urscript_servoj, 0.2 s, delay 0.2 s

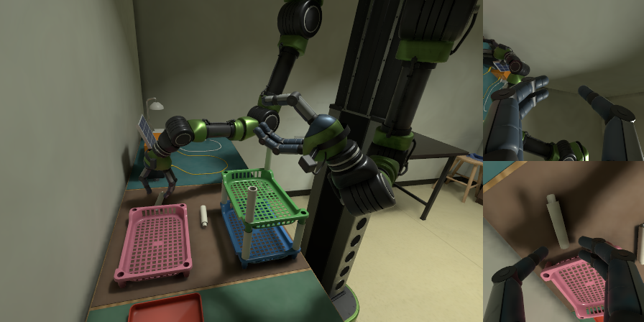R joints -5 13 84 -25 -62 -133, 618 -205 66, 7 5 -100, -82 57 -3, 45, tips 0 -32 145, 12 31 147, -12 31 147. L joints 24 -13 117 138 -66 104, 473 174 421, 52 -83 18, 11 28 95, 45, tips 0 31 145, 12 -31 146, -12 -30 146. Torso joints 704. Base. Camera 752 547 538, -48 -77 -42, -87 50 7
servoj([-0.0956, 0.2238, 1.4578, -0.4431, -1.0860, -2.3274]) # right
rq_move(163) # right
set_thumb([0.000, -0.032, 0.145]) # right
set_index([0.012, 0.031, 0.147]) # right
set_middle([-0.012, 0.031, 0.147]) # right
servoj([0.4215, -0.2306, 2.0359, 2.4064, -1.1493, 1.8151]) # left
rq_move(164) # left
set_thumb([0.000, 0.031, 0.145]) # left
set_index([0.012, -0.031, 0.146]) # left
set_middle([-0.012, -0.030, 0.146]) # left
set_torso([0.704])
set_base([0.000, 0.000, 0.0000])

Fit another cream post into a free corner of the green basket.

servoj([-0.1075, 0.2800, 1.3352, -0.4213, -1.0446, -2.4980]) # right
rq_move(162) # right
servoj([0.5732, -0.0752, 1.8455, 2.2196, -1.3480, 1.6341]) # left
rq_move(163) # left
set_thumb([0.000, 0.032, 0.145]) # left
set_index([0.012, -0.030, 0.146]) # left
